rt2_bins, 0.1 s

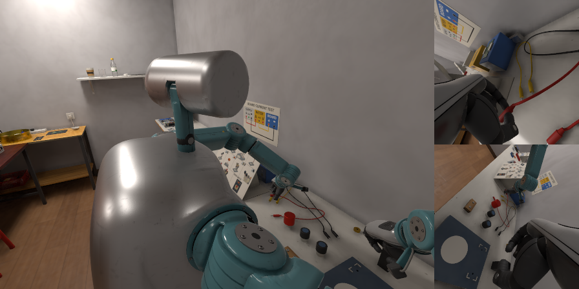R 479 -231 240, 32 -10 -94, 30 96 0, 8, tips 17 30 107, 18 63 108, 6 44 74. L 548 266 83, -19 16 -97, -48 -88 -5, 1, tips 18 -35 106, 19 -57 108, 6 -45 65. Base. Camera -41 -408 698, 38 85 -36, 91 -42 -4

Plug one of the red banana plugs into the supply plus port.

0 128 128 127 128 128 128 234 128 128 128 128 128 128 128 128 128 134 125 142 131 132 114 255 128 128 128 128 128 128 128 128 128 128 128 128
